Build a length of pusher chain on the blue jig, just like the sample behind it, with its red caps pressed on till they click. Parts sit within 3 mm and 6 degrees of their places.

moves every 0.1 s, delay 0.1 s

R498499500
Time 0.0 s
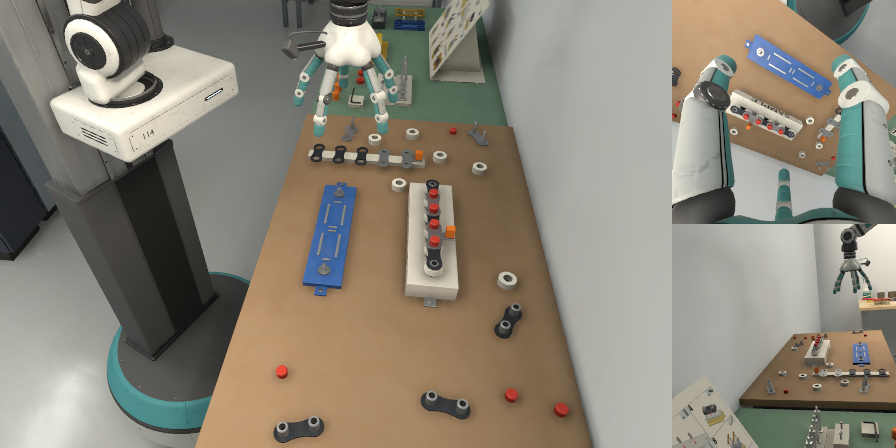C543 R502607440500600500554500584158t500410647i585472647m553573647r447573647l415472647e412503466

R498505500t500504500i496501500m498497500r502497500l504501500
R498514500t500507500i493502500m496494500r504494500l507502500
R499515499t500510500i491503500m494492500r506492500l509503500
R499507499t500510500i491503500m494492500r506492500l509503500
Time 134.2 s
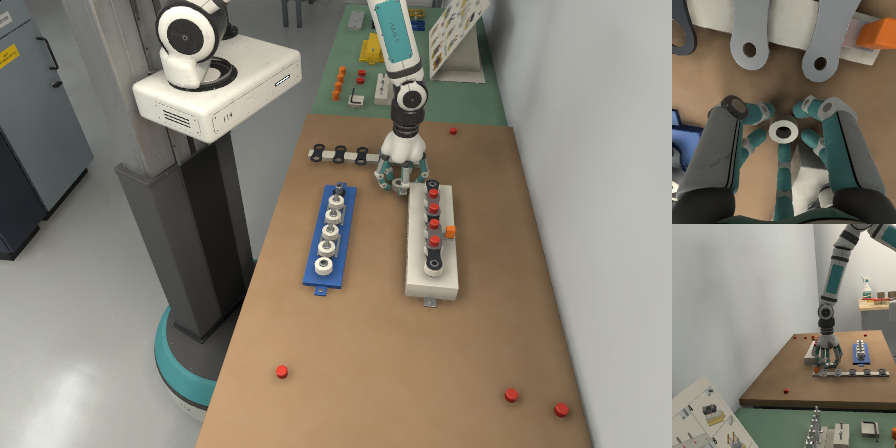C543 R536687486499600500563500423047t500469647i530490647m519525647r482526647l470490647e494532487

Rt500502500i498501500m499498500r501498500l502501500
Rt500505500i495502500m497496500r503496500l505502500
Rt500505500i495502500m497496500r503496500l505502500
Rt500505500i495502500m497495500r503496500l505502500
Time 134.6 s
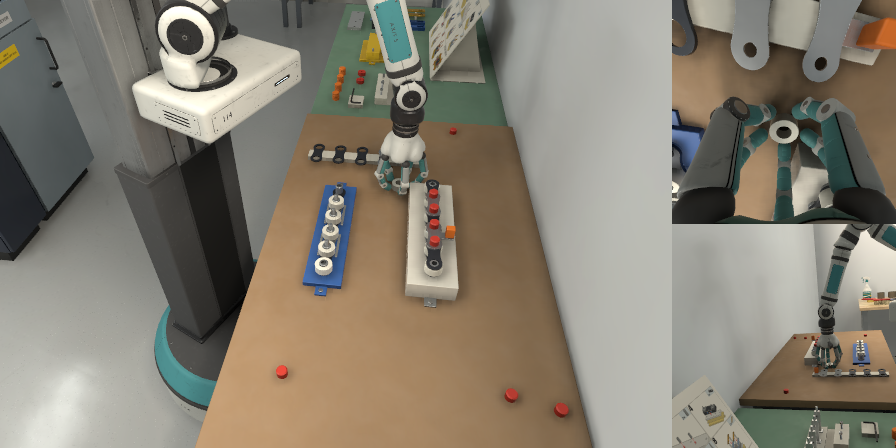C543 R536687486500600500563500423041t500472647i527491647m517523647r483523647l473491647e494532487

Rt500505500i495502500m497495500r503496500l505502500
Rt500505500i495502500m496495500r503496500l505502500
Rt500501500i494502500m499499500r503495500l501500500
Rt500503498i495501497m496495497r503496497l506502497
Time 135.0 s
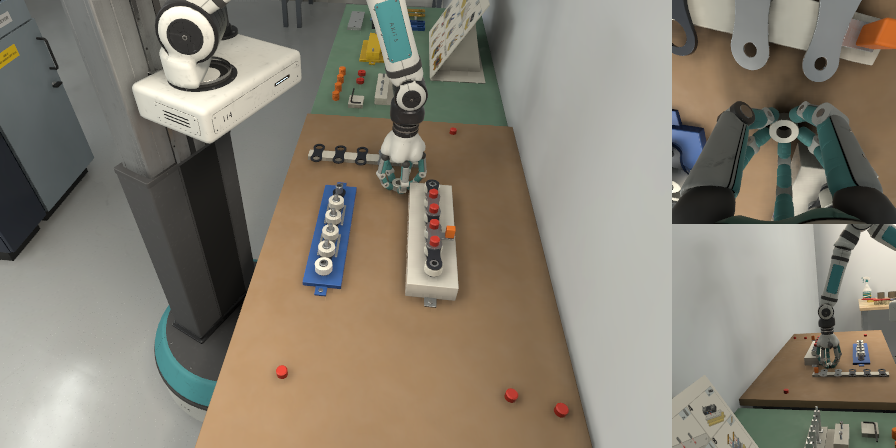C543 R536687486500600500563500423033t500476647i522493648m515520648r486520648l476492648e494532487

Rt500509495i488504493m492489493r507490493l513504493
Rt500514493i482506489m488484489r511485489l520507489
Rt500514493i481507489m487483489r512484490l521507489
hold
Rl520506489
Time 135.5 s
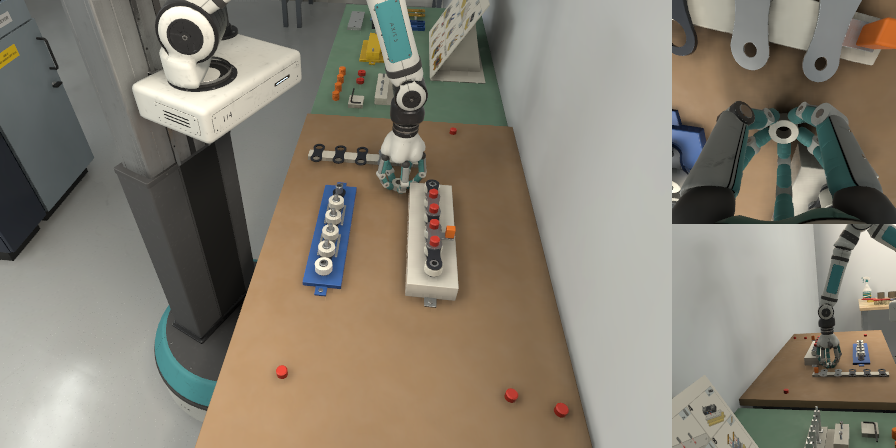C543 R536687486500600500563500423030t500477646i521493646m514518646r487519646l478493647e494532487

hold
Rm488483489
R499497499
R498488499
R496478499500499500500
R487476497500496500500
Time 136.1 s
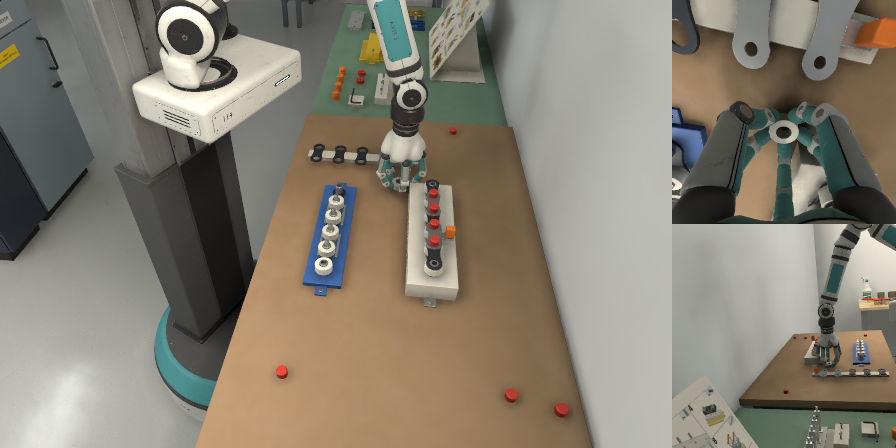C543 R536685486500600500563500423030t500477646i521493646m514518646r487519646l478493647e493530487

R477480494500493500500
R464485491500489500500
R455488489500486500500
R450490488500485500500
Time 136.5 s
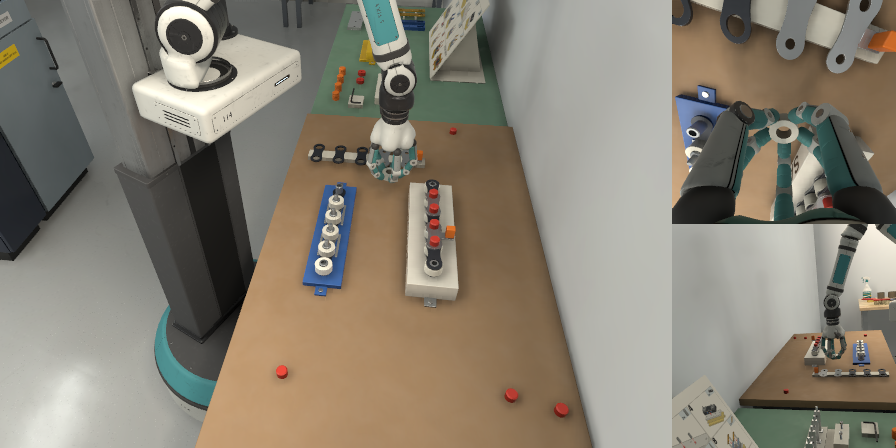C543 R527677484500600500571500430030t500477646i521493646m514518646r487519646l478493647e484522485

R450491488500485500500r511484490l520505489
R455493489500486500500
R461497490500488500500
R473504493500491501500
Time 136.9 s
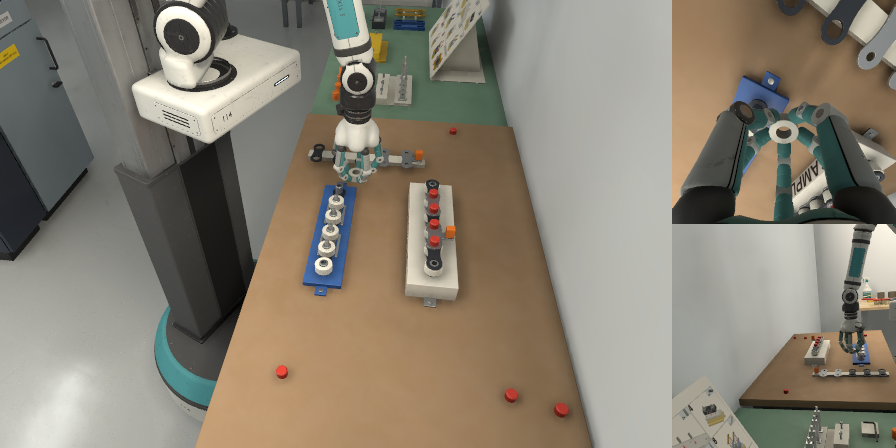C543 R504673478501600500586500449030t500477646i521493646m514518646r487518646l478493647e472513481

R484508496500495501500
R492506498
hold
hold
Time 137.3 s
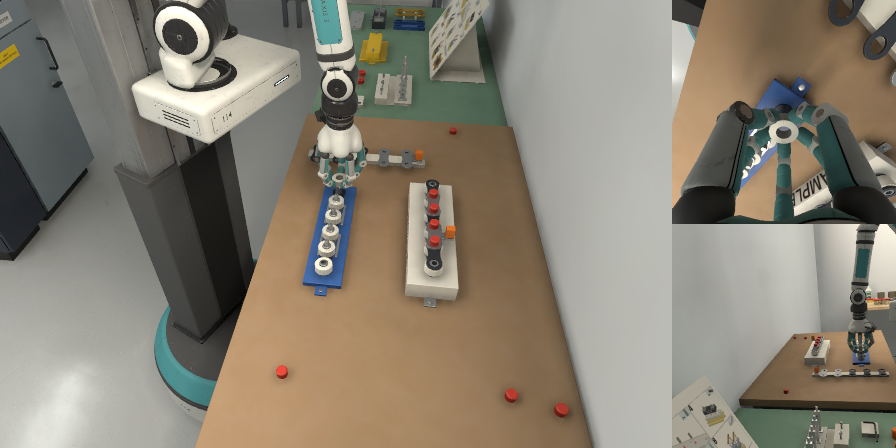C543 R498676476500600500589500455030t500477646i521493646m514518646r487518646l478493647e473514480

R499499500
hold
R499501500499499500500
R499503500
R499504501
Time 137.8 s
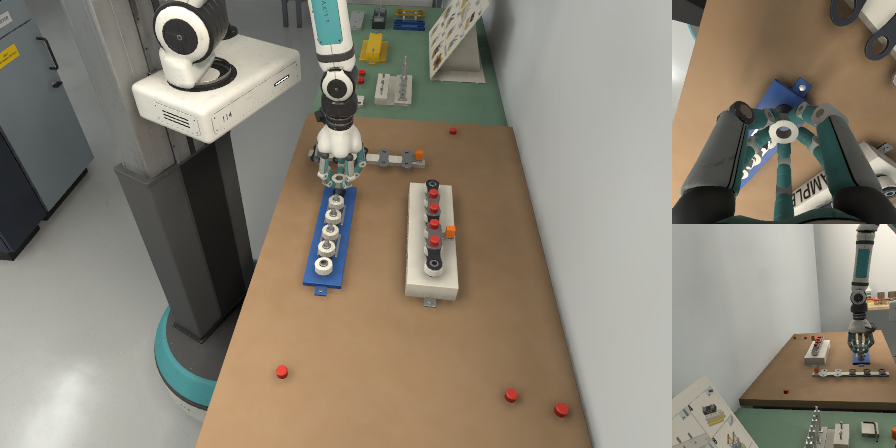C543 R498676476499600499590500456030t500477646i521493646m514518646r487518646l478493647e474515480

R499505500500500499500
R499505499
R498505499
R499505500t500514493m489483490r511485490l521504489
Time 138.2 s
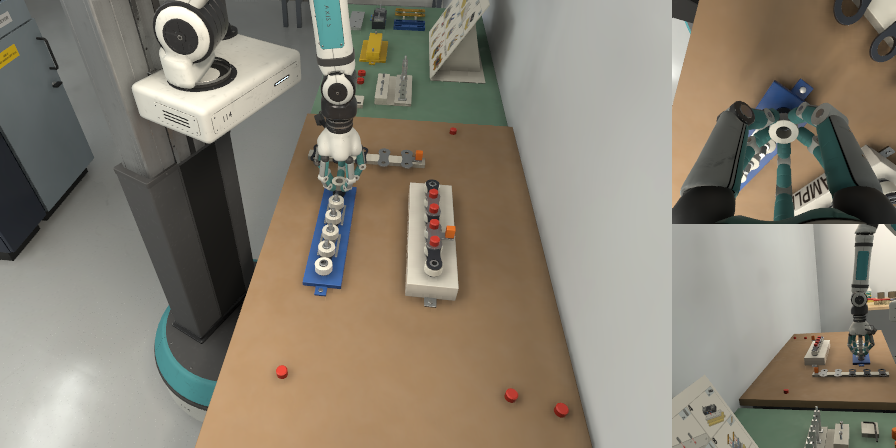C543 R498678477500600499590500456030t500477646i521493646m514518646r487518646l478493647e476516480

R499505500
R499505500
R499505499
R499504499
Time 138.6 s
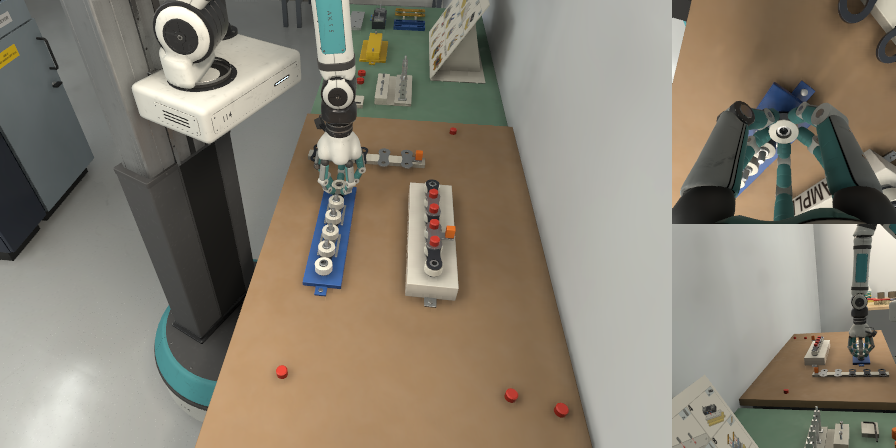C543 R498681477500600499590500456030t500477646i521493646m514518646r487518646l478492647e480519479

R499502500
hold
hold
hold
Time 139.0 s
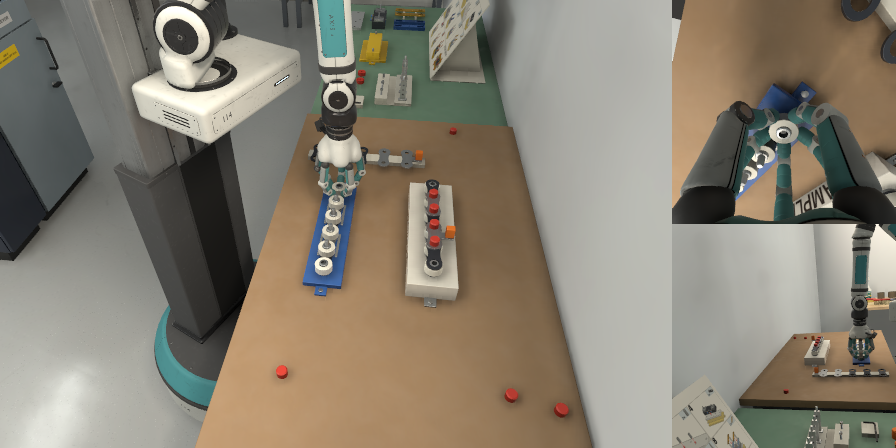C543 R498682477500600499590500456030t500477646i521493646m514518646r487518646l478492647e480519479

Rt500507497i490504495m494491495r506492496l511503495
R499499499501500500500t500501500i499500500m500499500r500499500l501500500
Rt500499500i501500500m500501500r500501500l499500500
hold
Rt500499499i500500499m500500499r500500499l500500499
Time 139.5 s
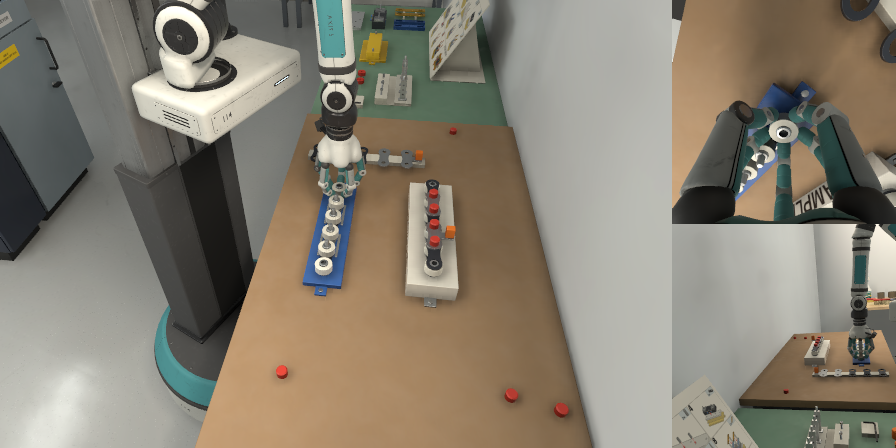C543 R498682476500600500590500456033t500475647i523492647m515520647r486520647l476492647e480519479

Ri501500499m501500499r499501499l500499499
Rt500496500i504499500m503503500r498503500l497498500
R498499500i504499500r498503500l496498500
Rt500498500l497499500
R499498500m500501500
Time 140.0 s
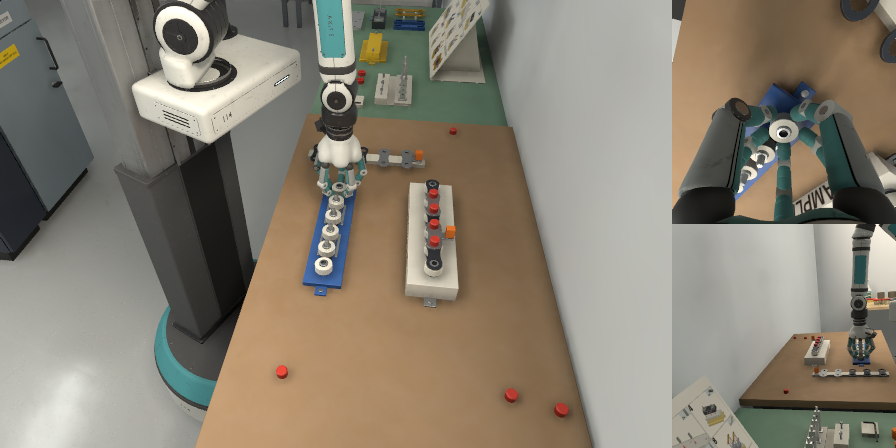C543 R498682477500600500590500456039t500472646i526491646m517522647r484522646l474491647e480519479

R499491500l500501500
R499482500t500499500
R498476500m500501500
R498475499
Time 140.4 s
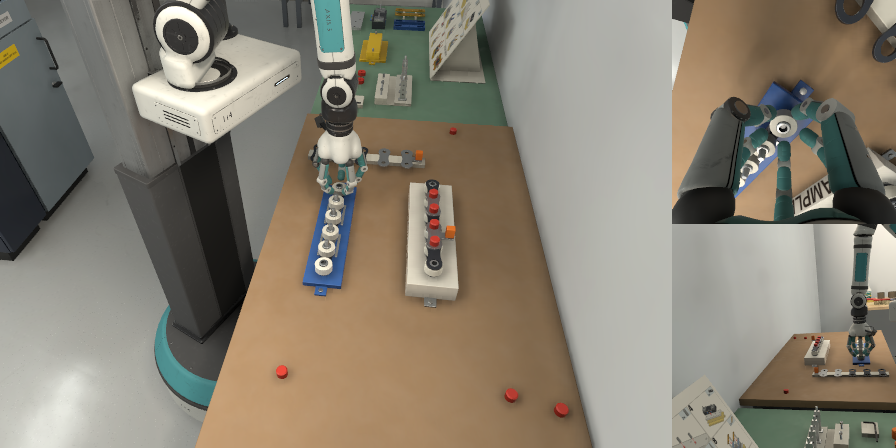C543 R499678477500600500590500456041t500472646i527491646m517523647r483523646l473491647e476516480

R499480499
R499486500
R499492500
hold
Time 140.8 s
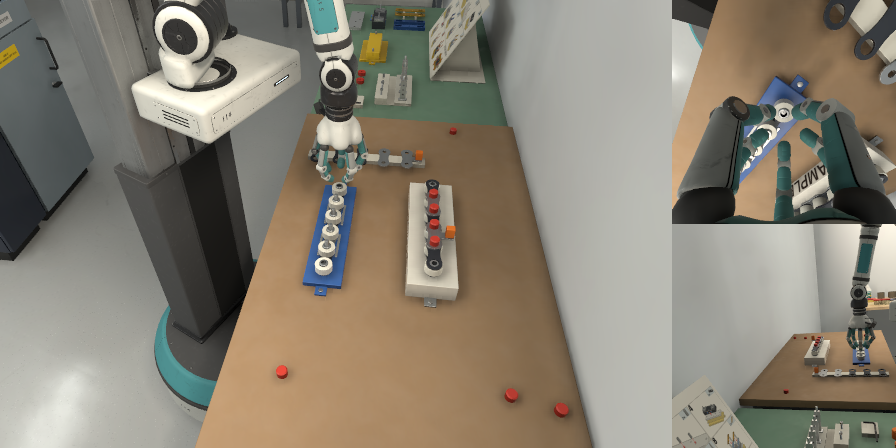C543 R498670477500600500590500456042t500471646i527491646m517524647r483523646l473491647e467510481

hold
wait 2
Ri501500500r499501501l499500500
Rt500491503i512496504m505507502r494507503l487496504
Rt500475506i539488505m516523506r483523506l458486504
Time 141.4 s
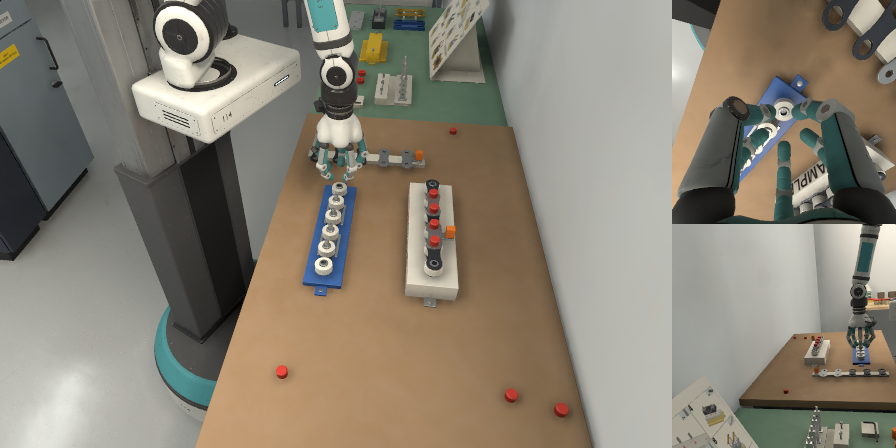C543 R498669477500600500590500456043t500471646i528491647m517524647r483524647l472491647e466510481

Rt500455504i563479496m527537503r472538503l437479495
Rt500452498i565479484m527537498r471540497l433478481
Rt500468495i542486483m521528494r480528494l460487483
Rt500482495i520494487l482494489
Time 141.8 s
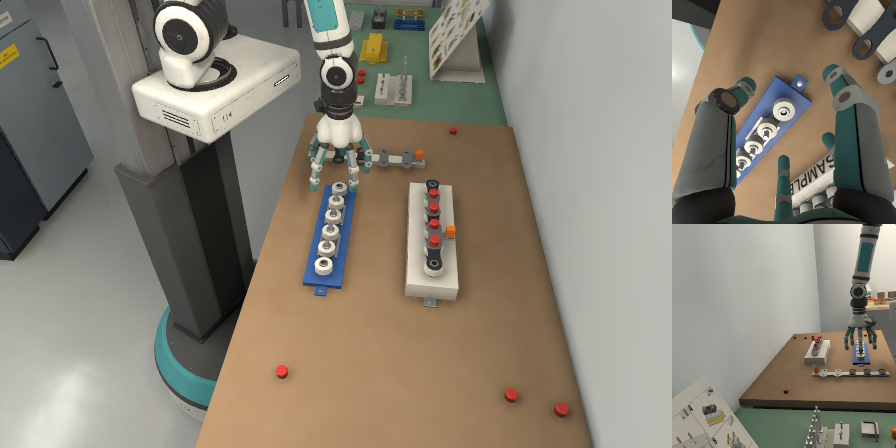C543 R498669477500600500590500456141t500420650i595469643m545562650r454564650l403468641e466510481

Rt500492497i510497492l489497491
Ri509497492
Rt500506500m499500500r501499500l494498495
R500500501t500511500m497496500r503496500
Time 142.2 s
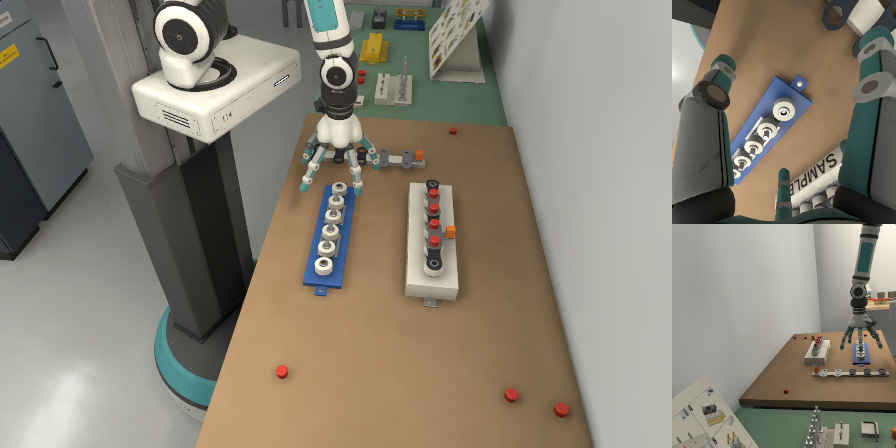C543 R498669477500600500590500456158t500409647i610464631m553572647r448572647l389464631e466510481

R501500503500499500500t500513500m495493500r505493500
R502501505t500510500m494492500r506492500
R503501506500499500500t500507500m494492500r506492500
R504501508500498500500t500505500m494492500r506492500
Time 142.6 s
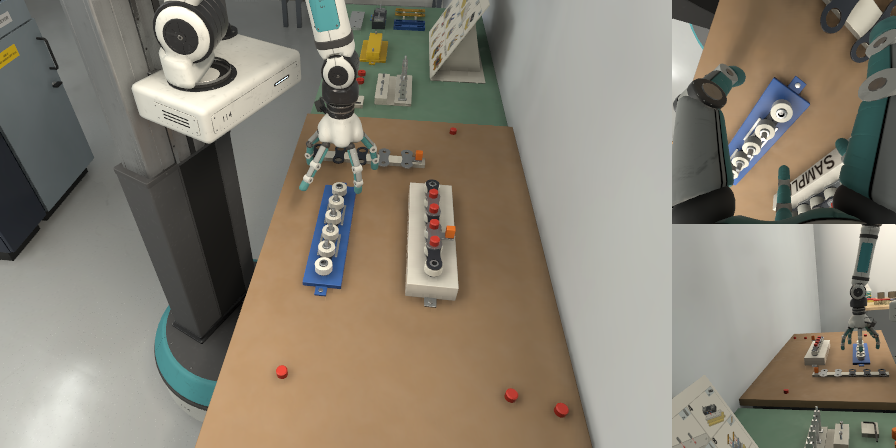C543 R499670478500600500590500456139t500424647i612463629m546564647r454563647l387463629e467511482

R503501509500497500500t500504499m494492499r506492499
R503502511500497500500t500505499m494492499r506491499
R503503512500497500500t500506500m494492500r506491500
R503503512500497500500t500507500m494491500r506491500
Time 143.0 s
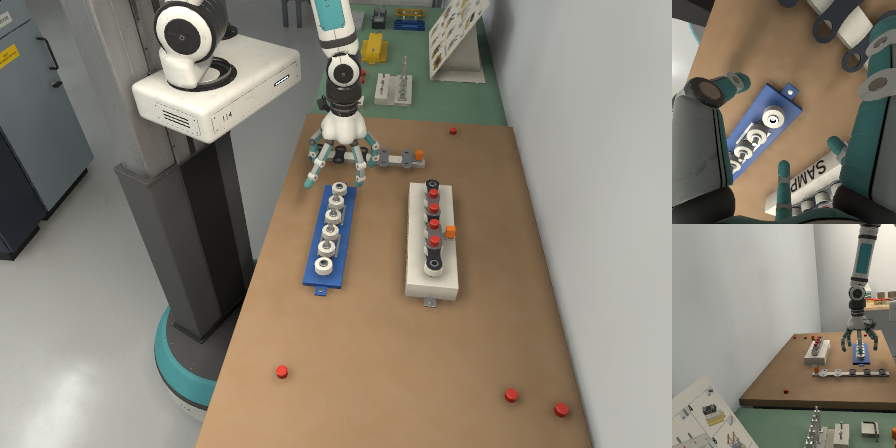C543 R501671483499600500592500460118t500431646i612463629m539554646r461553646l387463629e470512485

R504502512500497500500t500507500m493491500r507491500
R504502513500497500500t500508500m493491500r507491500
R504503513501497499500t500508500m493491500r507491500
R504503513501497499500t500508500m493490499r507491498
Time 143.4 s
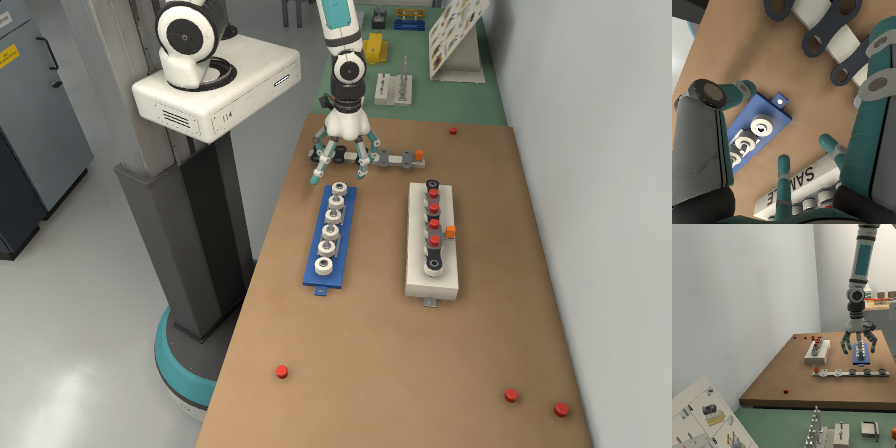C543 R503672488499600499593501464097t500439646i612463629m532544647r468544646l387463629e471513488

R505502513500497500500t500508500m493490495r507490494
R505502513500497500500t500509500m493490491r506491491
R505503513500497500500t500510499m494491489r506492489
R504503512500497500500t500511495m494492491r506492492
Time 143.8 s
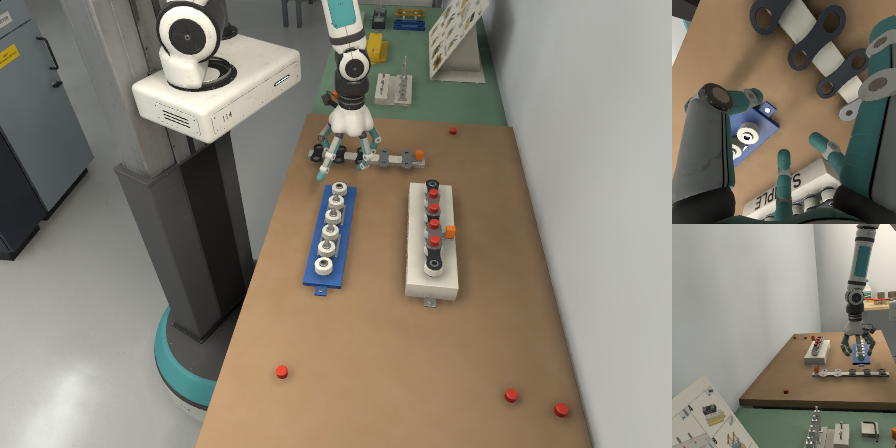C543 R506674494500600499595500469066t500451646i612463629m522530640r478530639l387463629e474515492

R504502512501497500500t500511491m494492494r506492495
R505502513501497500500t500511489m498497498r503496498
R505502513500497500500t500510491m498498499r502497499
R504503513500497500500t500510495m498497500r502498500
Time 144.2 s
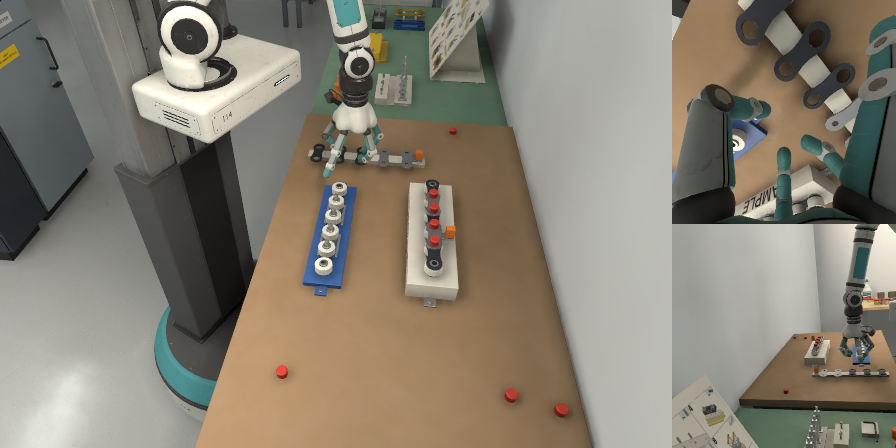C543 R508675499499600500596501473045t500464638i612463629m517523633r484523633l387463629e476516495

R504503513500496499500t500505500m499499500r500499500
R504502512501496499500t500497503i499500501m498497499r502497499l501500501
R504502512501497500500t500494501i501500500m499499500r501499500l500500499
R504502511500497500500t500499498
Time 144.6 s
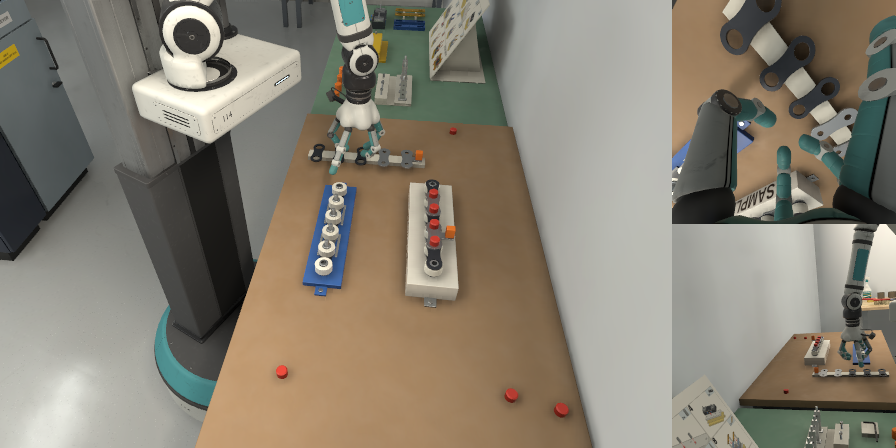C543 R510677506500600500598500478038t500470635i612463629m515521632r485520632l388463630e478518499

R504502511t500505497l499500499
R503502510500498500500t500501498i499500501m499499499r501499499
R503502509500497500500t500505497i497501503m497496498r503496498l499500500
R503502508t500503500i499500500m501500500r499500500l497499497
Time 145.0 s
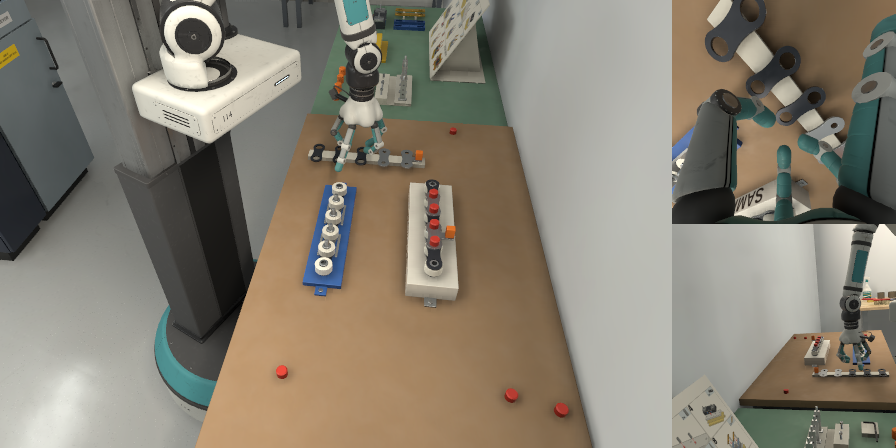C543 R512678510499600499598500481036t500472632i613463629m514520632r486520632l390464632e479519501

R502502507501498500500t500503500m500499500r500499500l498499498
R502502506t500501501i502499498m502502501r498502501
R502502505500499500500i502499498
R501502504500499500500i504499496
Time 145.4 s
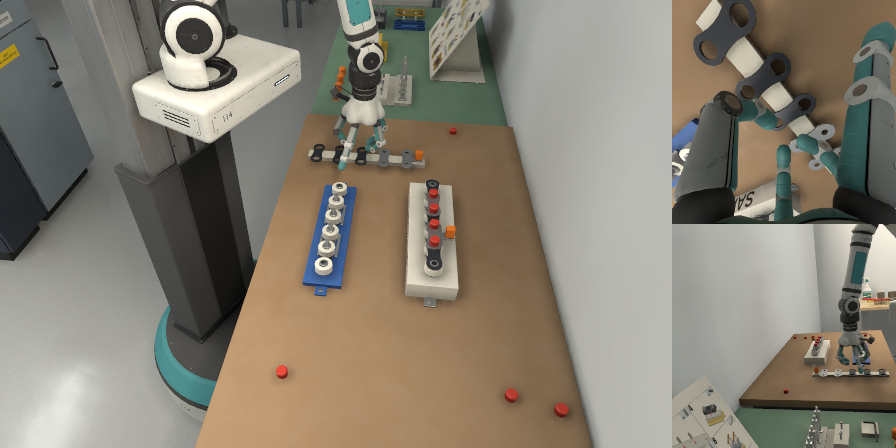C543 R514679514499600500599501485033t500475632i610464631m514519632r486519632l387463629e481521504

R500501504i502500498
R500501503500499499500i501500499
R500501502
hold
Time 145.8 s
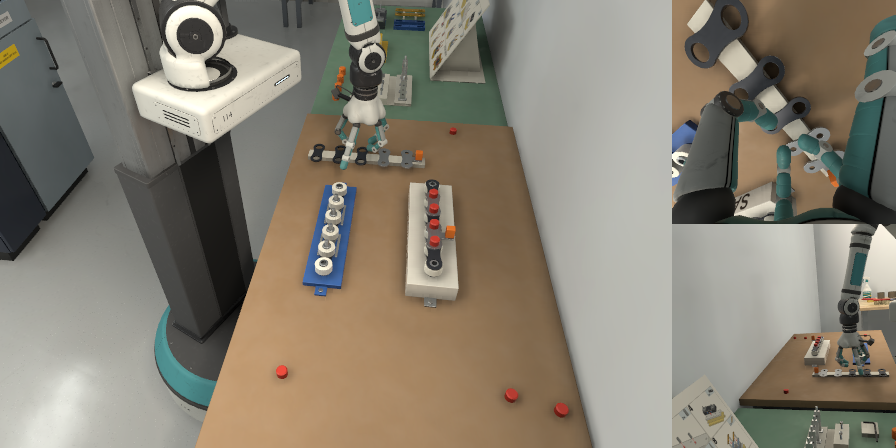C543 R514680516500600500599500486034t500475632i613464629m515520632r485520632l387463629e481522505

hold
hold
R500509500
R500519500
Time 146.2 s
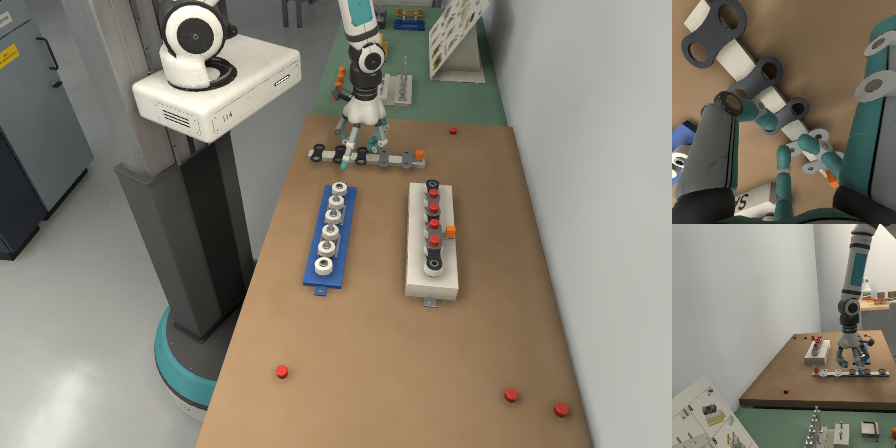C543 R515681516500600500599500486034t500475632i613463629m515520632r485520632l387463629e481522505

R500520500
R499515499501500500500
R498508499
hold
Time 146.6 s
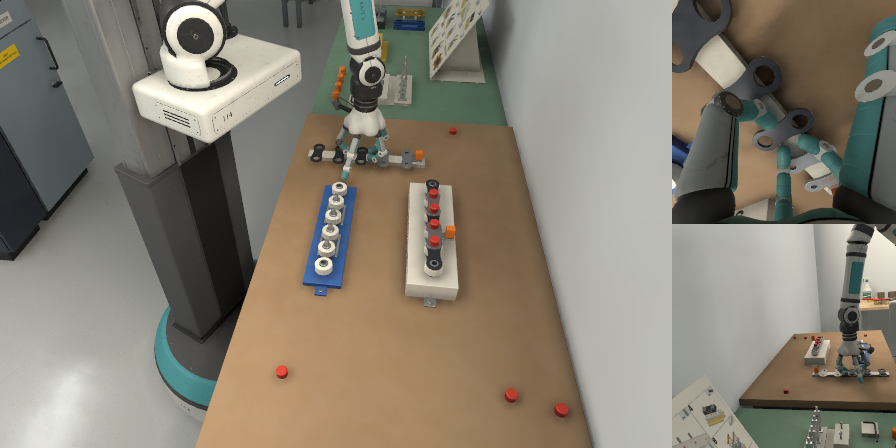C543 R515689516499600500599501486034t500475632i613464629m515520632r485520632l387463629e488528507

R499500500
Rt500501501m499499501r501500501
Rt500505501m497497501r503497501
hold
Rt500505500m497496500r503496500
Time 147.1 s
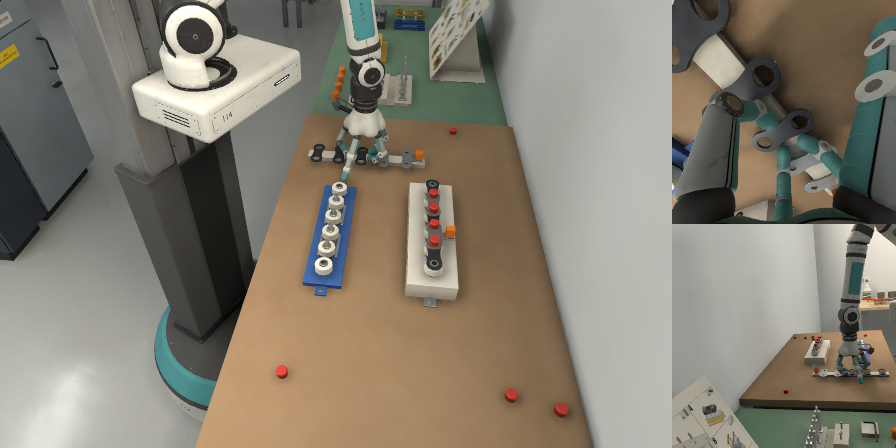C543 R515689516500600500599500486029t500478633i613464629m513518633r487518633l387463629e488528507

Rt500505500m497496500r503496500
Rt500499500m497496500r500499500
Rt500501498i499500501m499499498r501499498
Rt500504497i495502505m499497497r502497497l503501503
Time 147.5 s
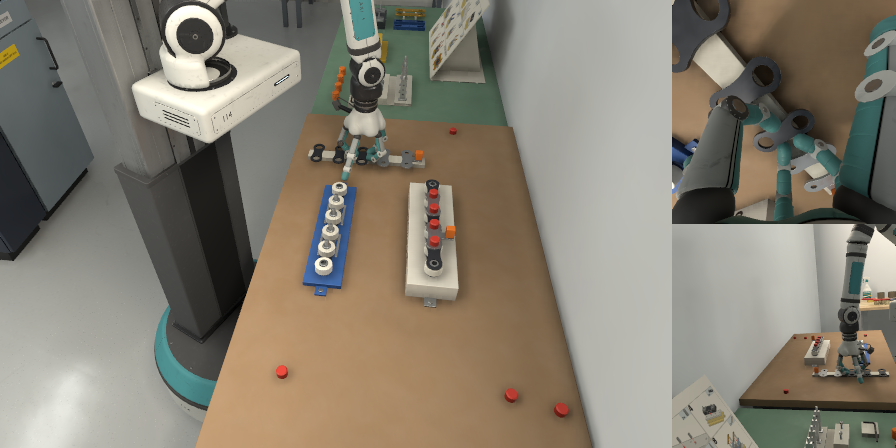C543 R515689516500600500599500486024t500479633i613464629m511516633r488516633l387463629e487528507

Rt500505497i494502505l507502506
Rt500504498i494502505l507503506
Ri494502505l506502505
Ri494502505l506502505
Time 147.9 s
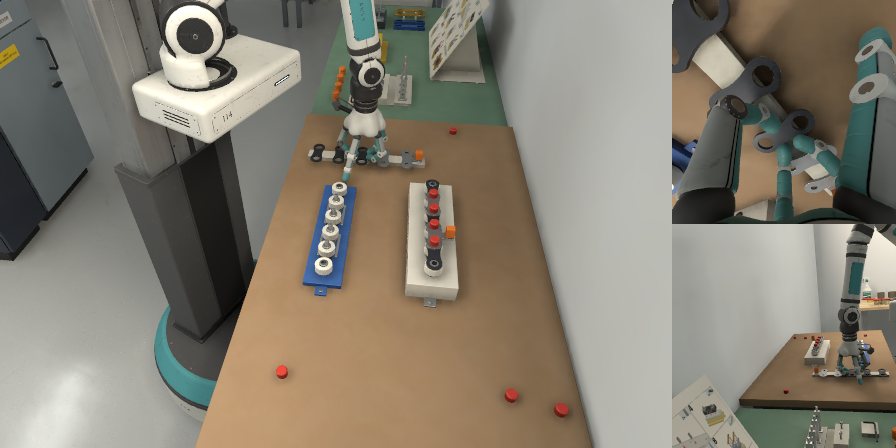C543 R515689516500600500599500486024t500480632i606466635m511516632r489517632l394465635e488528507

Ri494502505l506502505
R498498499i494502504l506502504
R498488497i497501502l503501502
R497476493499500500500
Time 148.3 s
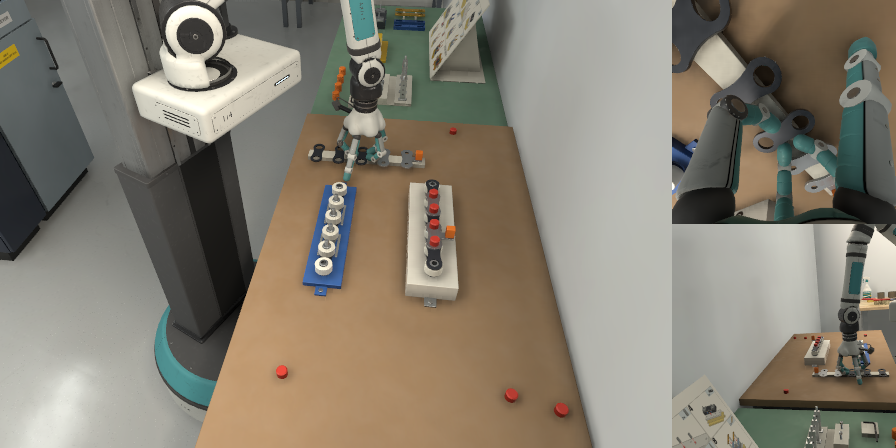C543 R515688516499600500599501486024t500480632i599468640m511516632r489517632l401468640e487528507

R494469481i497501501r500497499l503501501
R490469467
R488475458i497501502l503501502
R487482454i495502503l505502503
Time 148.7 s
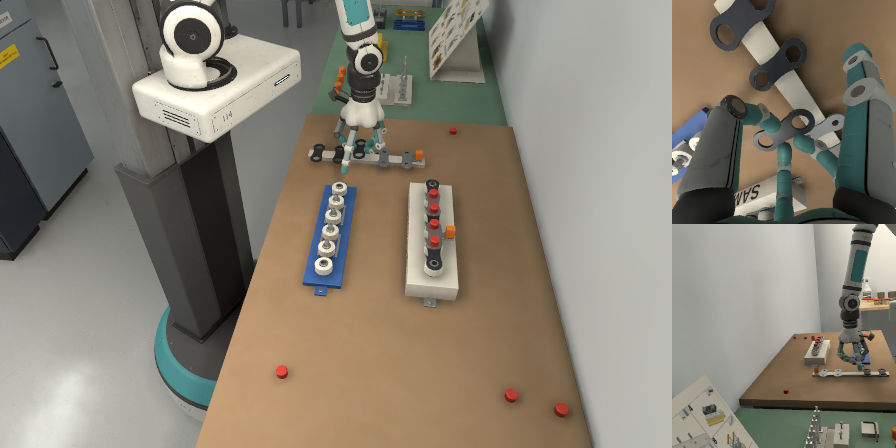C543 R512676505500600500599500486023t500480632i596469642m511516632r489516632l404469642e479519500

R487489452
R486493451i498501501m500496498l503501501
R486496451i499500500l502500500
R486498451i499500500l502500501
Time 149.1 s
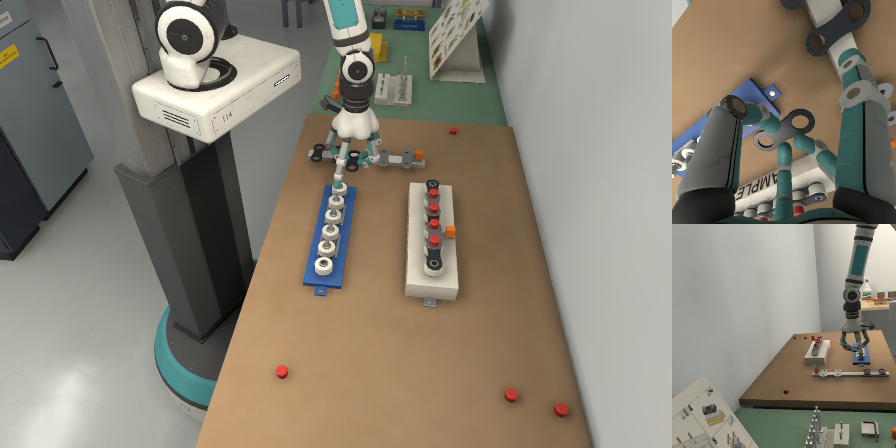C543 R506671482500600500599500486023t500480633i592471644m511516632r489516632l409470644e471513484

R486500450
R486500450i498500501l502501501
R486500450
R486499450499501500500
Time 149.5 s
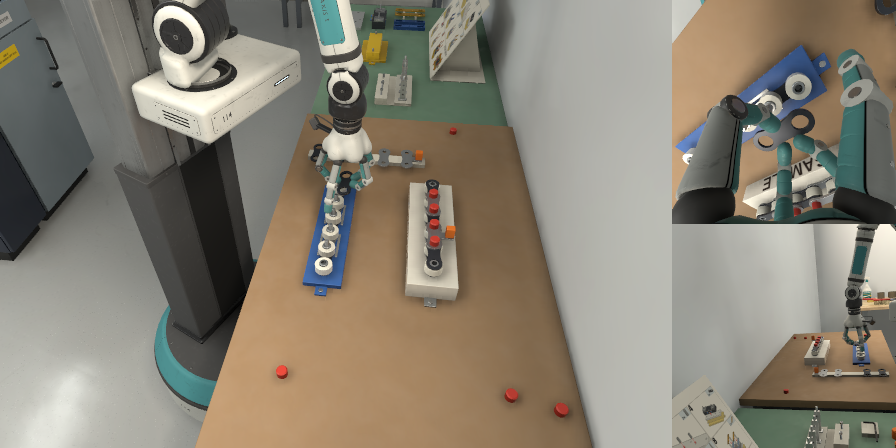C543 R501671460500600500599500486023t500480633i590471645m511516632r489516632l411471645e469513472

R486499450r499496499
R485500450
R485501450
R486501450
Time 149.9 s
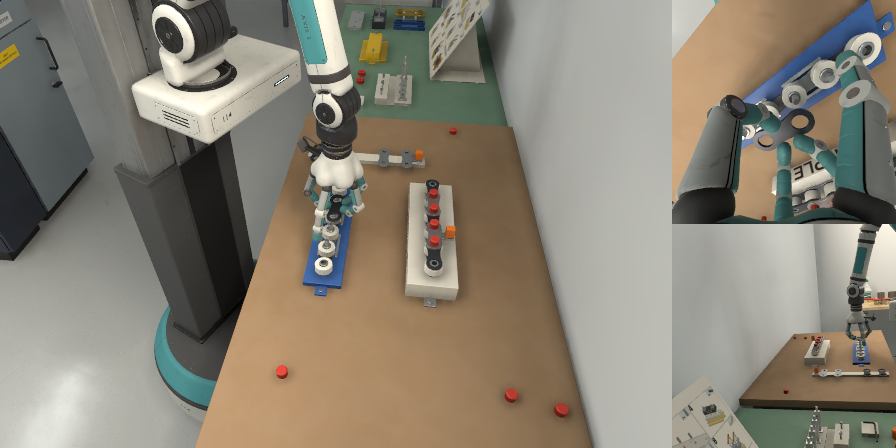C543 R496671441500600500599500485023t500480633i590471645m511516632r489516632l411471645e466513463

R487503454
R489505460
R492509473m501496499
R496511485
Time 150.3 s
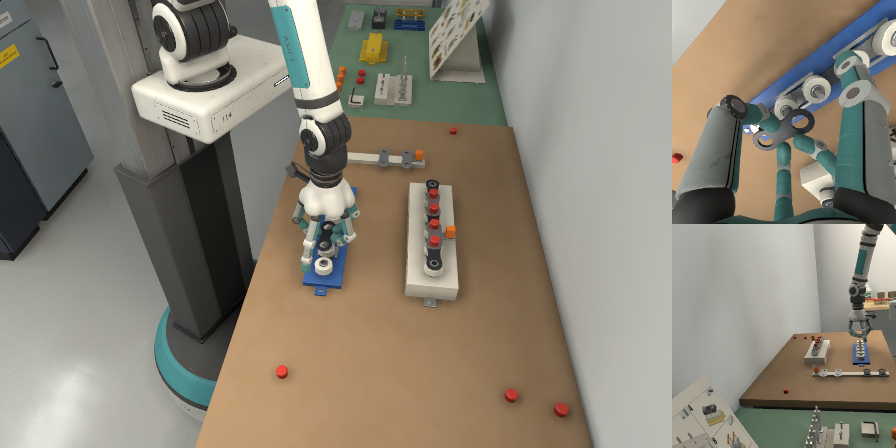C543 R492673423500600500599500485023t500480633i590471645m511516632r488516632l411471645e463516452

R498508494
hold
hold
hold
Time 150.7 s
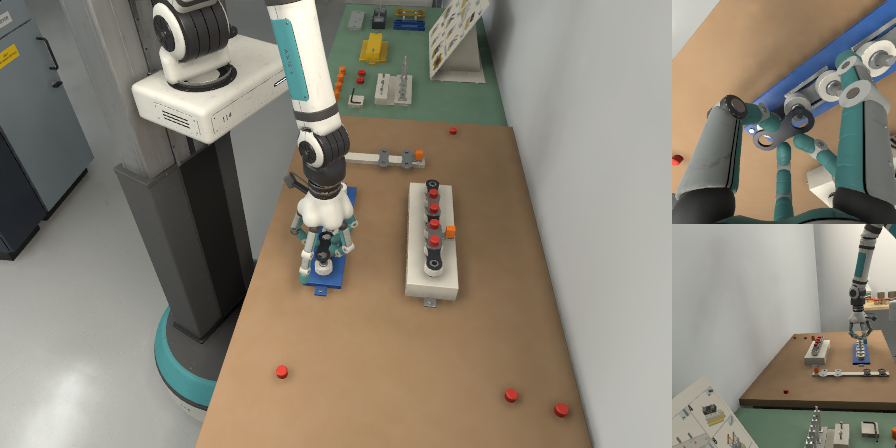C543 R491676420500600500599500485023t500480633i590471645m511516633r488516633l411471645e464519448

hold
hold
R499500501
hold
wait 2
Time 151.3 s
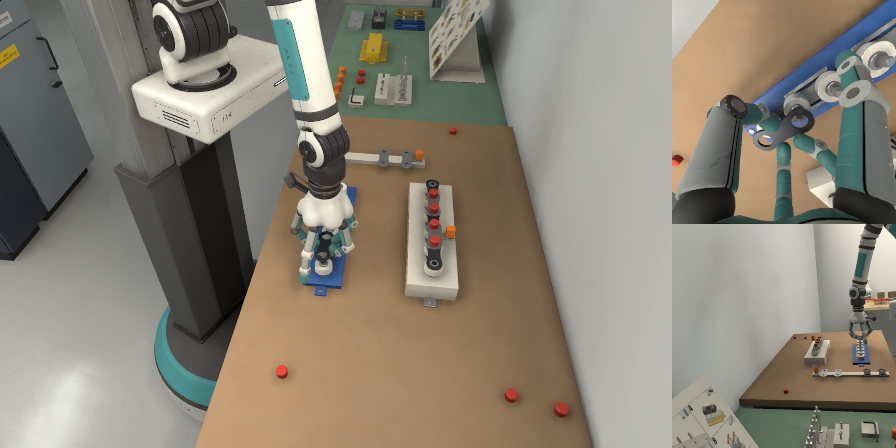C543 R491676421500600500599500485023t500480633i590471645m511516633r488516633l411471645e464519448

R500500500
R500501500500499500500
R500502500
R500504500
R499505500
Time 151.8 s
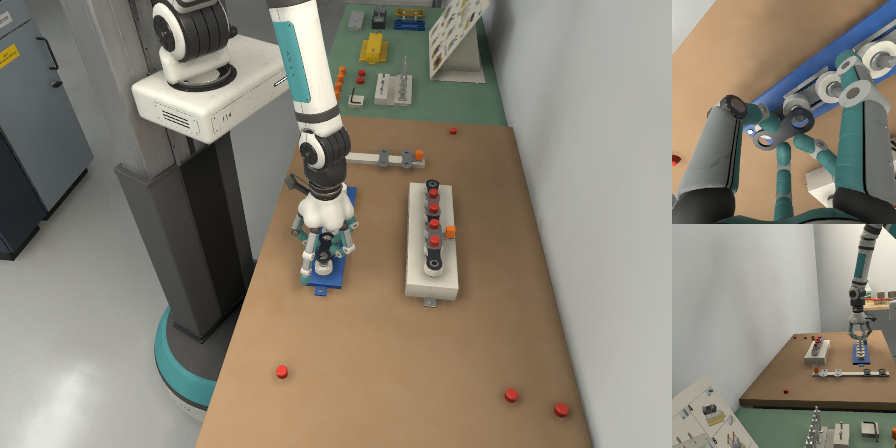C543 R491678421500600500599500486023t500480633i590471645m511516633r488516633l411471645e465520447

R499505500
R499504500
R499504500
R499505500500499499500
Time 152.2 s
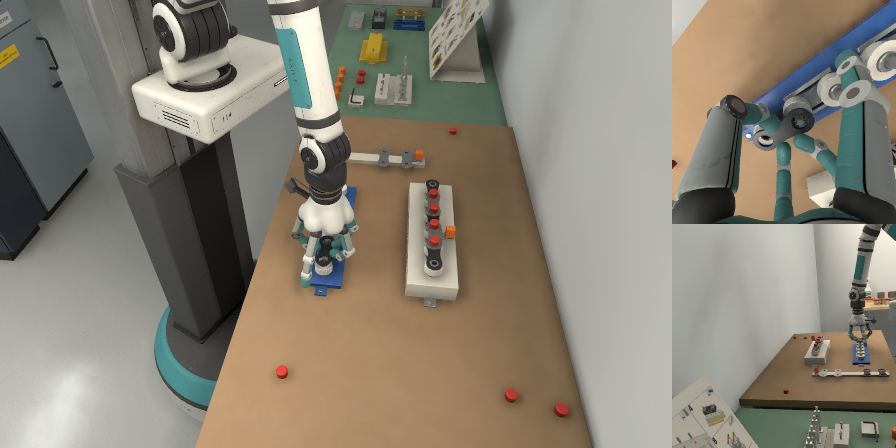C543 R491680421500600500599500486023t500480633i590471645m511516633r488516633l411471645e466521446

R499505500
R499504500
R499502500
hold
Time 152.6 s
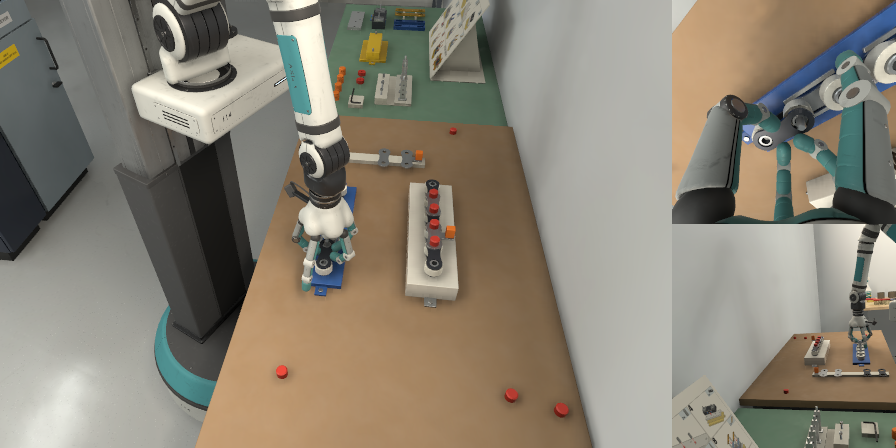C543 R491682421500600500599500487024t500480633i590471645m512516633r488516633l411471645e467523445

hold
Rt500503498m501498499r499498499
R499499500501500501500t500501500m500499500r500499500
Rt500499500m500501500r500501500
Rr500501500
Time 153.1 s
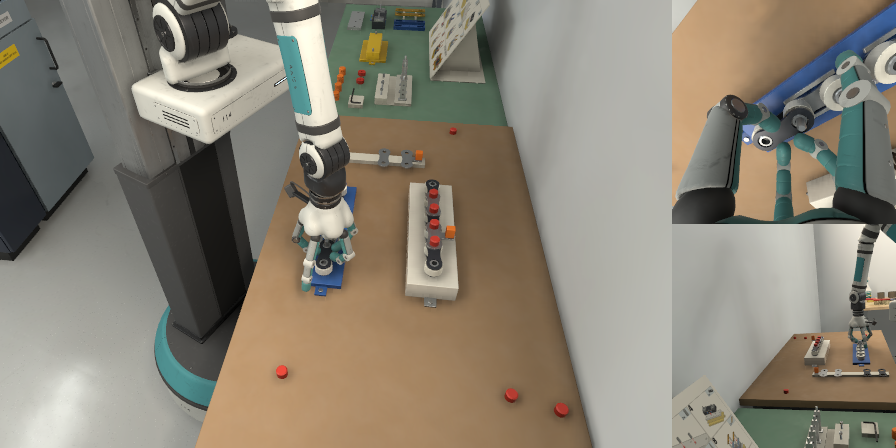C543 R491682421499600500599501487024t500480633i590471645m512516633r488516633l411471645e468523445

Rt500498500m501501500r499501500
Rt500497500i511497494m503503500r498503500l489496494
Ri513496492m502503500r498503500l484495491
Ri513496492l482494488
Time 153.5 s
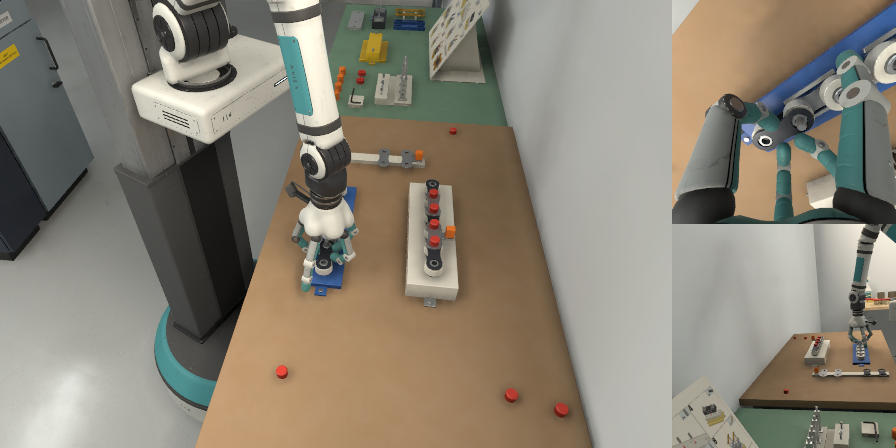C543 R491682421499600501599501487027t500478633i592470644m513517633r487517633l409470644e468523445

Ri512496491l488496491
R499498501t500499500i511497492m501501500r499501500l491497493
R499489502500499499500i508498493m501501500r499501500
R500481504500497499500l497499497
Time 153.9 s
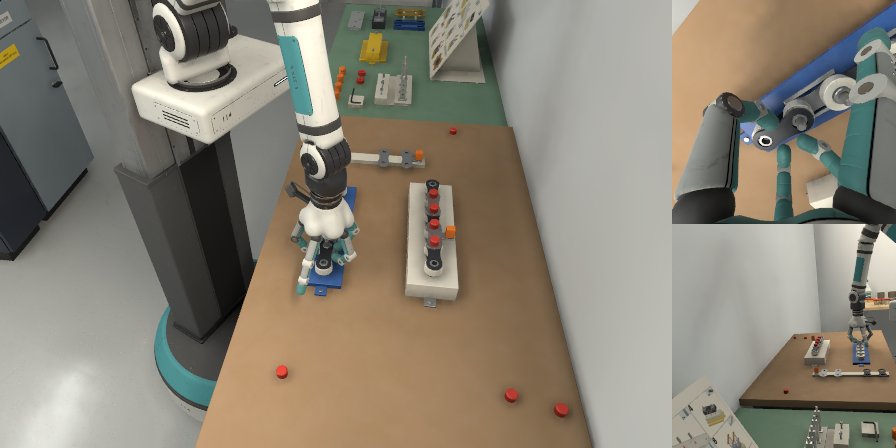C543 R491682421499600501599501487032t500476633i608465633m514519633r486519633l391464632e468523445

R500482509500492500500i502499498
R500487514500487500500l499500499
R501492517500484500500
R501495519500482500500
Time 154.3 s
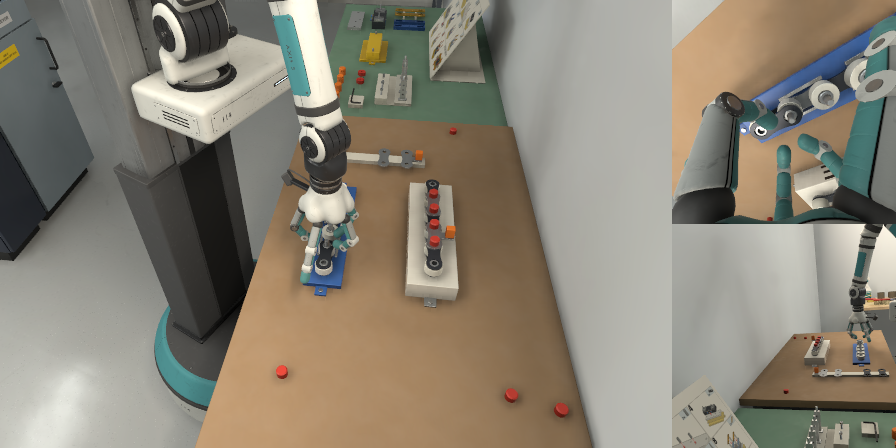C543 R492675424500600500600500498034t500475633i613464629m515520633r485520633l388464630e464518451

R501497520500481500500
R501498520500482500500
R500499520500482500500
R500499520501481500500
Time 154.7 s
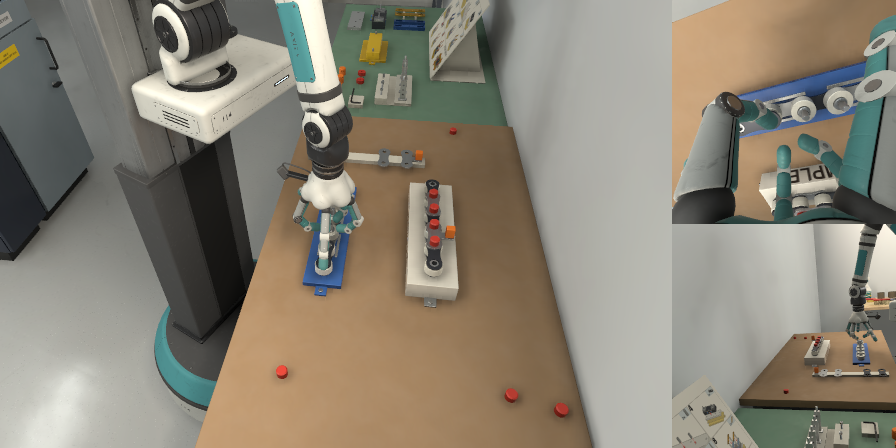C543 R493674434499600500596501529034t500475633i613463629m515520633r485520633l387464629e465515457

R501499520501481500500
R501499520500482500500
R500499521500482499500
R501499520501482499500
